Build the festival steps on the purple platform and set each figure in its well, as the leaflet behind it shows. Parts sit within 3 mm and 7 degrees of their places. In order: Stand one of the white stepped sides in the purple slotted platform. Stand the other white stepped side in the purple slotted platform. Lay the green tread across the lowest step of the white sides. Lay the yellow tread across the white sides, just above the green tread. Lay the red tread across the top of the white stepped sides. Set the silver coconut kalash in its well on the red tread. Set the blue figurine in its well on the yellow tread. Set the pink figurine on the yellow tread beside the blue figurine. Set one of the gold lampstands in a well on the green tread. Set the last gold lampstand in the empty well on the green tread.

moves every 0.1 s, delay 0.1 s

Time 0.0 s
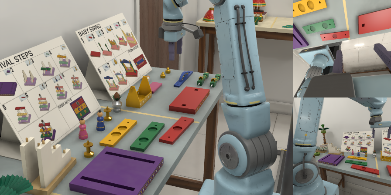C522 R525600578500600499536501593072e554529504

hold
R500503500
R500509500e500509500
R500517500e500518500
R500523500e500523500
R500526500e500522501
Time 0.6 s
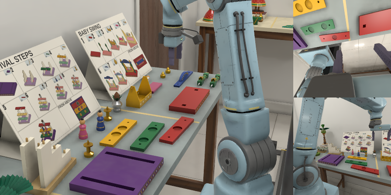C522 R525605578500600499536501593072e553533504

R500524500e500521501
R500522500e500521500
R500520500e500521500
R500517500e500521499
R500509500e501516498
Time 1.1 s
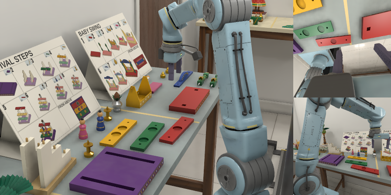C522 R525618578500600499536501593072e553545505

hold
hold
hold
hold
R499500499500500500460
R494500493500499500460
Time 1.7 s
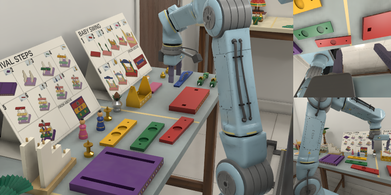C522 R525619578500600499536501593072e554549504

R487499485500498500460
R477498473500494500462
R469498463500488500500
R463497455500481500500
R461497453500475500500
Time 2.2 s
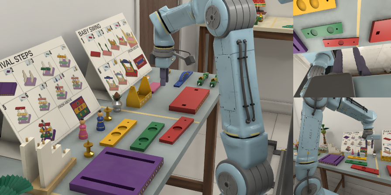C522 R516618567500600499527500596022e555547498

R460497452500473500500
R461497454500473500500
R460497453499473500500
R460498452499473500500
R460498453500472501500
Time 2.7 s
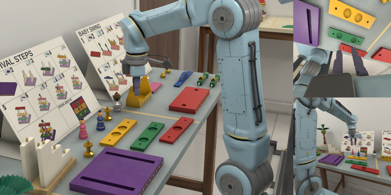C522 R495617542501600500478501598022e555546490

R461498454500472501500
R461498454500473500500
R460499453500473500500
R459500452499473500500
R461500454499474500500
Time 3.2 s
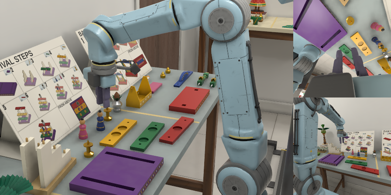C522 R474616515501600500432500573022e549547488

R460500453499473501500
R462501454500474501500
R463503455500479500500
R465505458500485500500
R475507470499492500500
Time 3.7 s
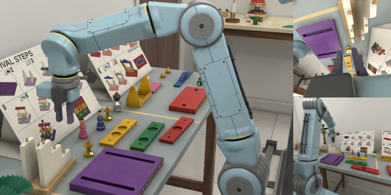C522 R453616490501600500406501534022e534551489

R484508482
R492506492500499501500
hold
hold
hold
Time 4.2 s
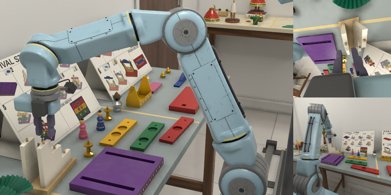C522 R446619480500600500404500526022e526554488

hold
hold
R500507501500501499500
R500516502
R499527502
R499532501
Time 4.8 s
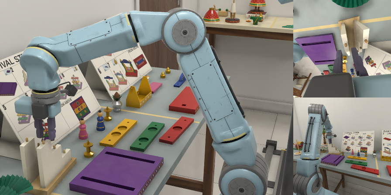C522 R446622481501600500404501527022e525554489

R497528501
R497518501
R498508500
hold
R500500500
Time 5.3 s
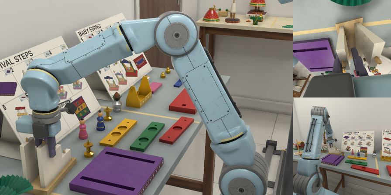C522 R445634482501600499404501527022e521556490

R500500500499500500478
hold
R500500500500500500500
hold
hold
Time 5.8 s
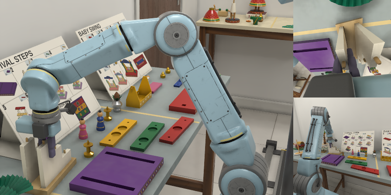C522 R445634481501600499404501527012e521557490

hold
hold
hold
R500492500
R502482501500501500500
R507473504501508500500
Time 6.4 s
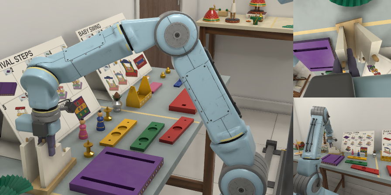C522 R445632482501600499404501528011e522556490

R512469508501517501500
R517473512501525501500
R522481516502530501500
R524488517502532500500
R525490517502533500500
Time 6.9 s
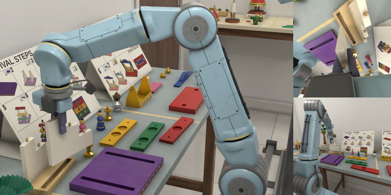C522 R453619488499600501423499564011e532552487

R524494518502532500500
R526496519503532500500
R526498518503531500500
R527499518503532499500
R527501518502532499500
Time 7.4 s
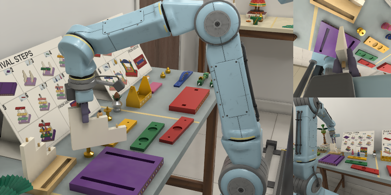C522 R467617498501600506473495596011e544548485

R526503518502532499500
R527506519502532498500
R525509518502529498500
R520514514501521499500
R515515509501513499500
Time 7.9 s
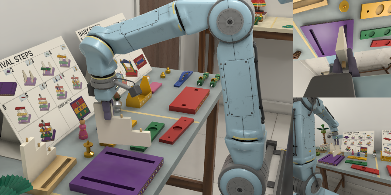C522 R481620507507599507529491595011e552546483

R507510504
R502503501
R500500500500500500500
R500500500
R500501500
R499505501
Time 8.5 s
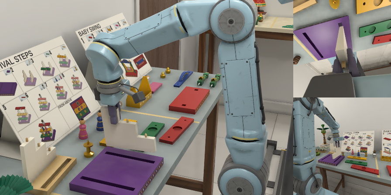C522 R484624509509599507536490593011e554546484

R498510501500500501500
R498512500
R500511500
R500508500501500500500
R500505500
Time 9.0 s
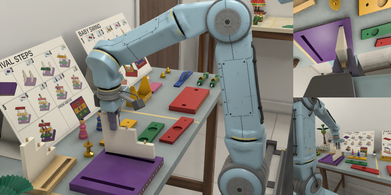C522 R483629509508599507536490593011e552546484

R500504499
R500503500
R499502499
R499502499
R499503500498500501500
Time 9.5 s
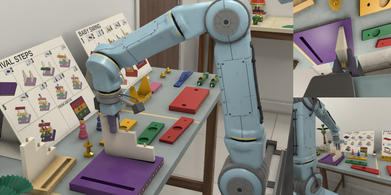C522 R483631509508599508536490593011e551546484

R499504503497500502500
R501504504496500503500
R503505504497501505500
R504504503497501505500
R503504502498500504500
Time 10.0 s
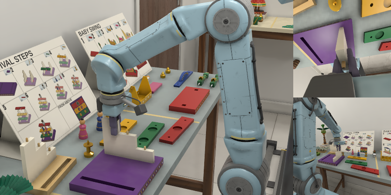C522 R484633510502600502537497593011e552546485

R502503501499500502500
R501501501
hold
hold
R500501500500500500511
hold
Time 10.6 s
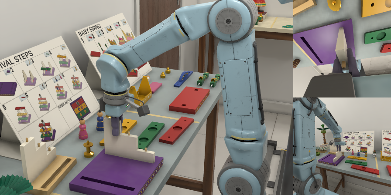C522 R484634511499600500537500593011e553546485

hold
hold
R500500500
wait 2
R500497499
R499493498
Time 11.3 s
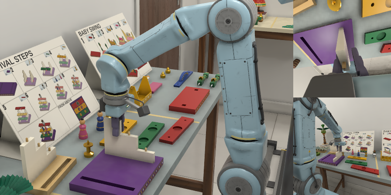C522 R484634511499600500537500593022e553546485

R500486498
R500479499
R501470499
R499466499500499500500
R490470495500494500500
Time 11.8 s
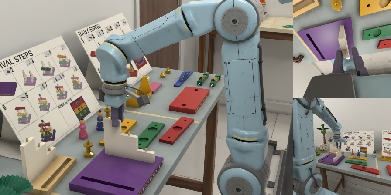C522 R484624510499600500537500593022e557546483

R479478489500486499500
R472486486500477499500
R469492485499470500500
R469496484499467500500
R469497484500466500500
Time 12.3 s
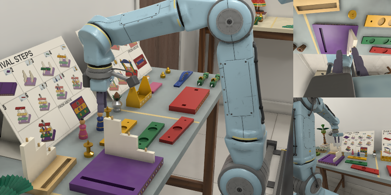C522 R473613505500600500506500600022e551546484

R469498484500467500500
R468500484500466500500
R468501484500466500500
R468501484500466501500
R468503484500466501500
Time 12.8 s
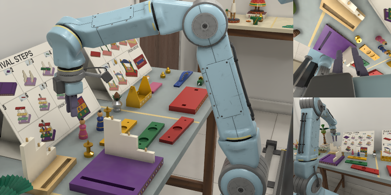C522 R456613496501600499445501584022e537550487

R469504485500466500500
R468506484500467500500
R468509485500470501500
R475511488500480501500
R483512492500490500500
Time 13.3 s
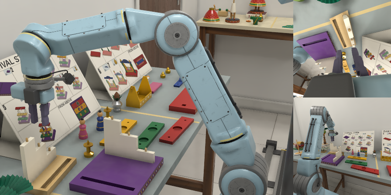C522 R439615487501600499407501536022e520557490

R492508495500496500500
hold
hold
hold
R500508500
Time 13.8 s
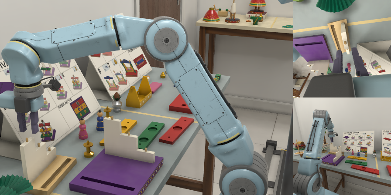C522 R435619484501600499404501527022e516560490

R499518500
R499528501
R499533501
R498527501
R497518500
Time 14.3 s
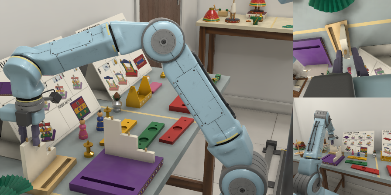C522 R434630485501600499404501527022e514561491

R498508500
R499503500
hold
R500500500501500500477
hold
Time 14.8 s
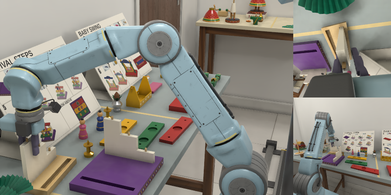C522 R433635485501600499404501527022e512562491

hold
hold
hold
hold
hold
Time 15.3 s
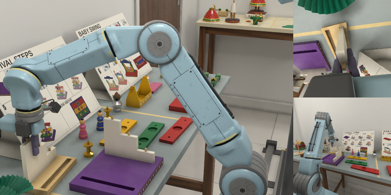C522 R433635485501600500404501527011e512562491

hold
R500491500
R501481500500502500500
R506472499500511501500
R512470497501522501500
R518473496502530501500
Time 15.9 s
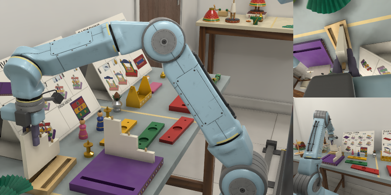C522 R435626484500600500408500538011e515560490

R522481495502534501500
R526487494502536500500
R527491494502535500500
R528494494503535500500
R529496493503535499500
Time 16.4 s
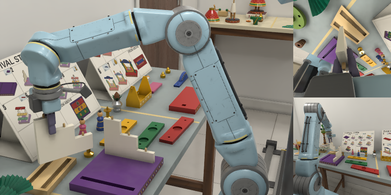C522 R448617482500600505449496586011e527553484

R529499493502536499500
R529502493502536499500
R529505493502536498500
R528509494502535498500
R523514495502527498500
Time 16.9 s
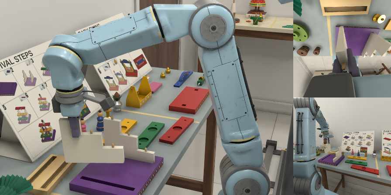C522 R464618478506600507514492599011e539549480

R517517495501518498500
R509512497500509499500
hold
hold
hold
R500505500501500500500
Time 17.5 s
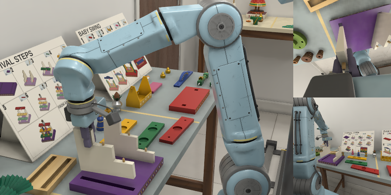C522 R470624477510599507536490593011e543548479

R499511500
R499513500
R499511500
R500508500
R500505500
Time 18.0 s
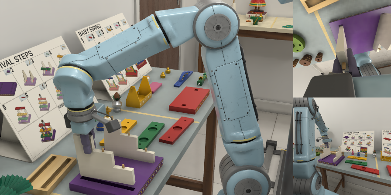C522 R470629477510599508536489593011e541548479

R500503500
R500503500
R499503499
R499502499
R499503501499500501500
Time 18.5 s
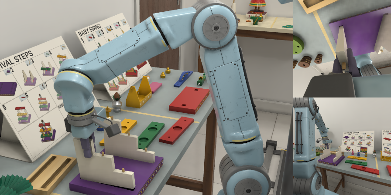C522 R470631477510599508536489593011e540549479

R500503503497500503500
R501504503497500504500
R502504503497500504500
R503504503497500505500
R503504503497500505500
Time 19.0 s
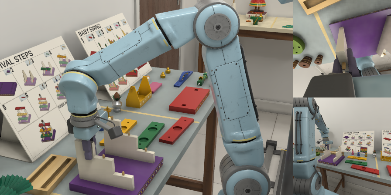C522 R470633478505600503537495593011e542548480

R502502502
hold
hold
R500501500500500500511
hold
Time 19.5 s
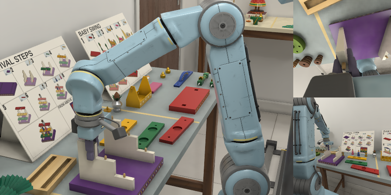C522 R471634478501600500537500593011e545547480

hold
hold
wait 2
R500497499
R499493498
R499485498
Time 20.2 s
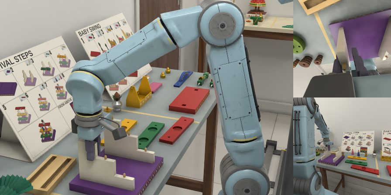C522 R471634478501600500537500593022e545547480

R500478499
R501470499
R502466501500499500531
R510470509500497500500
R520478519500493500500
